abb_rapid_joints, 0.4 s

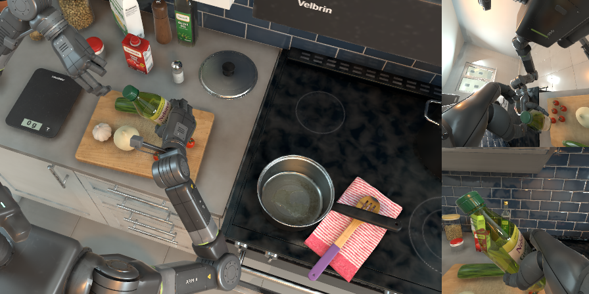R joints 31 34 -17 132 27 -74 64, 493 -145 163, 45 55 -71, 89 -24 38, 58, tips 15 10 124, 20 83 125, 4 85 125, -13 86 122, -28 86 109. L joints 94 14 -43 72 118 -97 -77, 443 -21 349, 22 -48 -85, 78 61 -15, 52, tips 15 -15 125, 23 -82 125, 6 -82 125, -10 -40 65, -21 -39 59. Torso joints 306. Camera -83 -481 1290, 43 13 -90, 32 -95 1
T_ROB_R: MoveAbsJ [31.4,33.7,-17.1,132.3,27.3,-74.4,64.1], vmax, fine, tool0;
T_ROB_R: g_MoveTo 58.3;
T_ROB_R: Set_thumb [14.9,10.3,124.4];
T_ROB_R: Set_index [20.4,82.6,125.2];
T_ROB_R: Set_middle [3.8,84.7,125.2];
T_ROB_R: Set_ring [-12.5,86.4,122.0];
T_ROB_R: Set_little [-28.1,86.1,109.4];
T_ROB_L: MoveAbsJ [93.8,13.7,-42.7,72.0,117.8,-97.3,-76.6], vmax, fine, tool0;
T_ROB_L: g_MoveTo 52.1;
T_ROB_L: Set_thumb [15.4,-14.7,124.7];
T_ROB_L: Set_index [23.4,-81.6,125.5];
T_ROB_L: Set_middle [6.0,-82.0,125.0];
T_ROB_L: Set_ring [-9.8,-40.0,65.5];
T_ROB_L: Set_little [-21.3,-39.3,58.9];
Set_torso [305.6];

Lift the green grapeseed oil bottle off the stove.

T_ROB_R: MoveAbsJ [31.0,31.0,-19.6,131.5,23.6,-73.3,64.8], vmax, fine, tool0;
T_ROB_R: g_MoveTo 43.5;
T_ROB_R: Set_thumb [16.5,48.2,115.4];
T_ROB_R: Set_index [20.3,64.3,123.1];
T_ROB_R: Set_middle [3.9,74.2,123.9];
T_ROB_R: Set_ring [-12.1,81.7,121.7];
T_ROB_R: Set_little [-27.2,83.2,110.1];
T_ROB_L: MoveAbsJ [96.5,12.1,-50.3,67.7,120.9,-98.8,-88.6], vmax, fine, tool0;
T_ROB_L: g_MoveTo 54.8;
T_ROB_L: Set_thumb [15.4,-11.9,124.4];
T_ROB_L: Set_index [23.4,-82.1,125.5];
T_ROB_L: Set_middle [6.0,-81.4,125.6];
T_ROB_L: Set_ring [-9.8,-40.1,66.0];
T_ROB_L: Set_little [-21.0,-39.0,59.0];
Set_torso [306.5];
